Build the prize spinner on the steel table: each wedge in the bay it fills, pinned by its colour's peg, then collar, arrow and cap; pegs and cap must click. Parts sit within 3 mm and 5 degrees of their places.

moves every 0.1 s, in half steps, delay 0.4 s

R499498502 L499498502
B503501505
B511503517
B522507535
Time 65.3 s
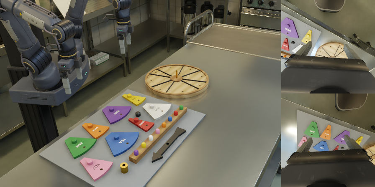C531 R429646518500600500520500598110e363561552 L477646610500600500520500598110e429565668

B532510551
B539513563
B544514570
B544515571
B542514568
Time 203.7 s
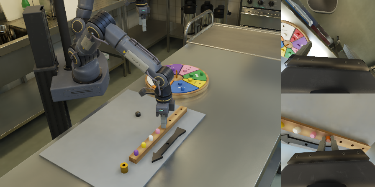C531 R519693507500600500520500598016e461589536 L498646686500600500482500598110e428561711

R499446592
R497472613
R498488616e486472529
R497496618
R497498618
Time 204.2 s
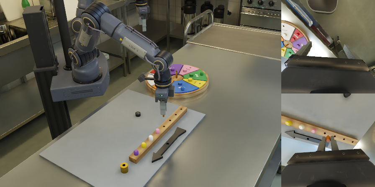C531 R519676516500600500520500598016e455578545 L498646686500600500482500598110e428561711

R498498620
R500498621
R499498618
R498500620
R497506618
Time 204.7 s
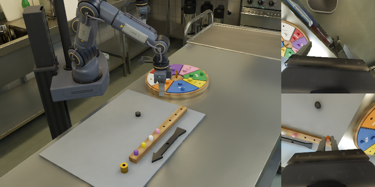C531 R519674546500600500520500598016e453572552 L498646686500600500482500598110e428561711

R498512610
R498522590
R498532573e538516507
R497544544
R497548523
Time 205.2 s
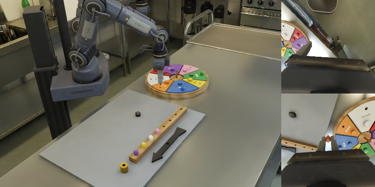C531 R518675576500600499520501598016e458571558 L498646686500600500482500598110e428561711

R497538507
R498522504
hold
hold
R498498499
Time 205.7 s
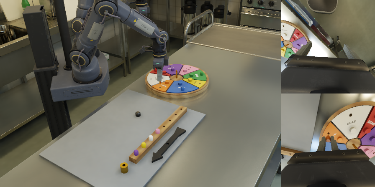C531 R518685589500600500520500598016e467575559 L498646686500600500482500598110e428561711

hold
hold
hold
R498500499
hold
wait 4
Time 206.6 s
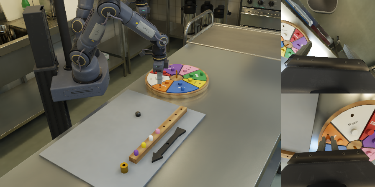C531 R518687589500600500520500598016e468576559 L498646686500600500482500598110e428561711

hold
R497500501
R497506501
R497510501
R498512499
R498510499
R498510499
R497510501
R497512501
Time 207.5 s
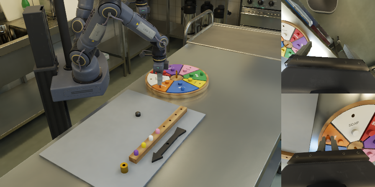C531 R518689589500600500519500598016e469577559 L498646686500600500482500598110e428561711

R497514501
R498514499
R498512499
R498514499
R498518499
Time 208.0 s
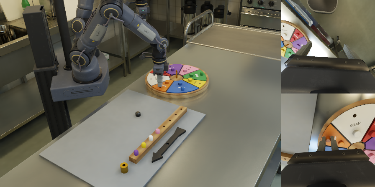C531 R518691589500600500520500598016e471578560 L498646686500600500482500598110e428561711

R498520499
R497516501
hold
hold
R496506498
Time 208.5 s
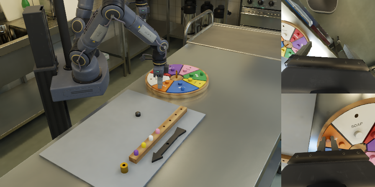C531 R518693589500600500520500598016e472579560 L498646686500600500482500598110e428561711

R496500498500500500515
R496498498
hold
R497498501
hold
hold
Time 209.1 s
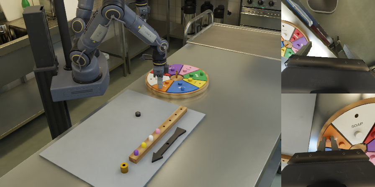C531 R518693589500600500519500598020e472579560 L498646686500600500482500598110e428561711

hold
R498478499
R497456497500500500503
R497440477
R495438455
R493450422
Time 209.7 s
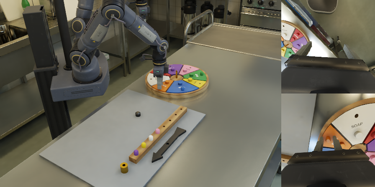C531 R518692589500600500519500598031e471578560 L498646686500600500482500598110e428561711

R490468398
R489486385
R490494383
R490498383500500500500e477506471
R490498383
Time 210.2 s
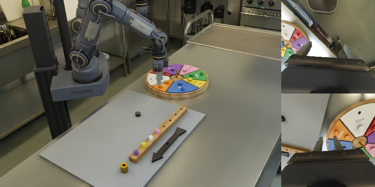C531 R517679574500600500519500598034e458572556 L498646686500600500482500598110e428561711

R489500385
R488500383
R487498384
R489498385
R491502381
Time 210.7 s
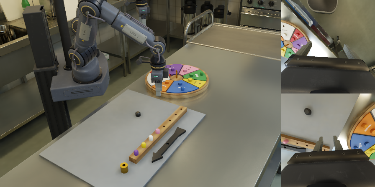C531 R515679544500600500519500598034e452573550 L498646686500600500482500598110e428561711

R491504386
R490508394
R491514407
R490524429e506538464
R493528449
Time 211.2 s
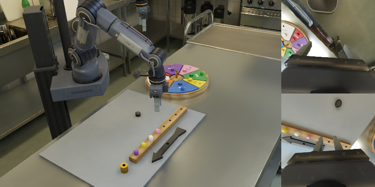C531 R513679514500600500519500598034e453579542 L498646686500600500482500598110e428561711

R495524474
R498516490
hold
R499500502
hold
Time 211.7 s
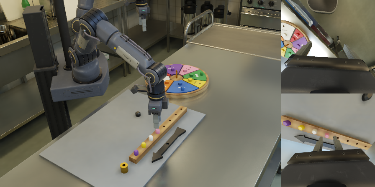C531 R512685497500600500519500598034e455587534 L498646686500600500482500598110e428561711

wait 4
R497496503
hold
hold
R499498502
hold
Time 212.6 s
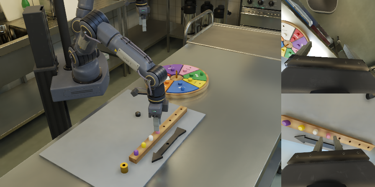C531 R512686497500600500519500598034e455588534 L498646686500600500482500598110e428561711

R497506501
R497516501
R497528503
R497532503
R497524501
R497510501
hold
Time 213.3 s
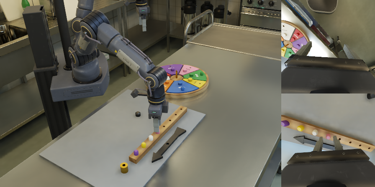C531 R512689497500600500519500598034e456589533 L498646686500600500482500598110e428561711

R497498501
R497498501500500500465
hold
hold
hold
hold
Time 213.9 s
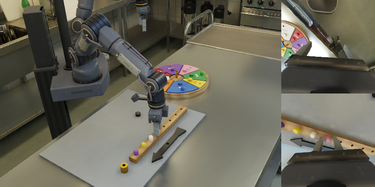C531 R512693497500600500519500598034e457591533 L498646686500600500482500598110e428561711

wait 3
R499476502
R499454502
R504426512
R507418529
R519428560
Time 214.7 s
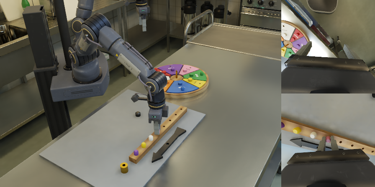C531 R512693497500600500519500598016e457590533 L498646686500600500482500598110e428561711

R530448586
R535470603
R539486611
R537496610
R537498610
